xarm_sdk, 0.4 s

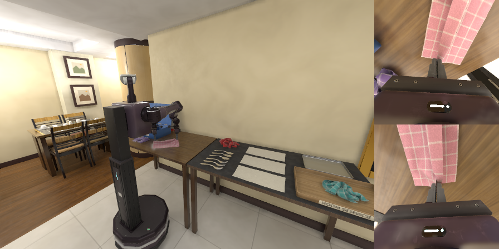R 556 -46 66, -6 -5 -100, 76 64 -8, 2. L 403 159 66, -6 -5 -100, -64 -77 8, 1. Base. Camera -658 -1016 656, 80 54 -26, 55 -83 -3
right.set_servo_cartesian([555.6, -46.5, 65.6, -175.5, -0.2, 130.3])
right.set_gripper_position(18)
left.set_servo_cartesian([403.4, 159.1, 65.8, 175.5, 1.0, -39.7])
left.set_gripper_position(11)
base.move(0.0, 0.0, 0.0)

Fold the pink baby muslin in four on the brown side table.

right.set_servo_cartesian([565.1, -38.2, 32.9, -175.2, -0.2, 130.3])
right.set_gripper_position(0)
left.set_servo_cartesian([414.1, 167.7, 32.7, 175.4, 1.0, -39.7])
left.set_gripper_position(0)
base.move(0.0, 0.2, 0.0)
